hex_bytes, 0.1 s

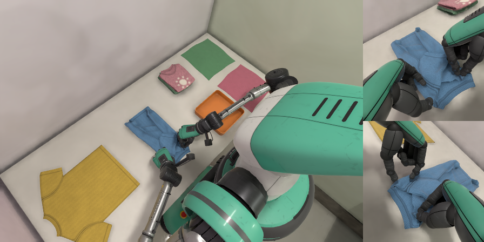R 105 965 372, -3 97 -23, -99 0 12, 0, tips 14 40 125, 17 52 126, 6 45 63, -10 43 56, -22 42 51. L 40 953 305, 27 95 18, 58 -1 -81, 16, tips 15 -26 124, 15 -69 125, 6 -44 74, -10 -40 66, -22 -40 59. Base. Camera 992, 9 88 46, 100 -10 0

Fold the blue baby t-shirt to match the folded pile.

800800800800800800FFF80080080080080080080080080080080080080080080080980B82F7FB7EE7D2D69800800800800800800800800800800800800800800800800800800
